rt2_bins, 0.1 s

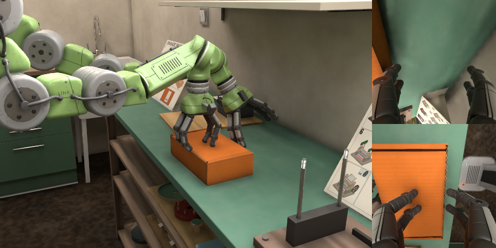R 556 -29 82, -2 0 -100, -100 -5 2, 56, tips 19 -39 146, 18 33 146, -18 32 146, -18 -35 146. L 756 -23 86, 44 -31 -84, 90 22 39, 126, tips 18 75 146, 18 -74 147, -18 -74 147, -18 74 146. Base. Camera 144 -901 470, 38 87 -32, 92 -40 -1

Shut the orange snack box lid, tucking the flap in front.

0 128 128 128 128 128 128 134 128 127 128 128 131 128 128 130 128 128 125 129 128 128 128 128 128 128 0 128 128 128 128 128 128 128 128 128 128 128 128 128 128 128
